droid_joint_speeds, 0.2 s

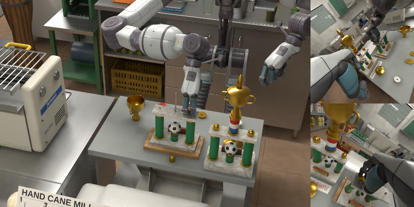R joints 81 31 -71 106 41 -90 70, 716 -16 197, 0 0 -100, 100 -5 0, 14, tips 20 41 153, 34 76 155, 8 75 153. L joints 77 72 -57 124 77 -68 21, 578 270 285, -1 1 -100, -86 51 1, 29, tips 24 -24 133, 24 -92 135, 9 -54 93. Torso joints 553. Base. Camera 2157 236 1273, -78 -22 -58, -27 96 0

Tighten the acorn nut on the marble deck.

[-0.02, -0.47, 0.04, -0.29, -0.32, -1.27, 1.55, 1.00, 0.001, -0.011, 0.003, 0.000, 0.006, 0.000, 0.003, 0.006, 0.001, 0.01, 0.00, 0.01, 0.01, 0.00, -0.01, 0.01, 0.75, 0.000, 0.000, 0.000, 0.000, 0.000, 0.000, 0.000, 0.000, 0.000, -0.003, 0.000, 0.000, 0.00]
